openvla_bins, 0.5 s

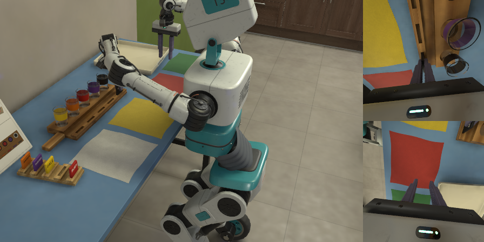R -78 -321 1960, -5 83 55, -94 -23 26, 40. L -292 -159 1870, 5 68 73, -93 -23 28, 7. Base. Camera 961, 4 -83 -55

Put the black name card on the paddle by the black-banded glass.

128 128 128 128 128 128 80 128 133 130 128 128 128 0 128 128 128
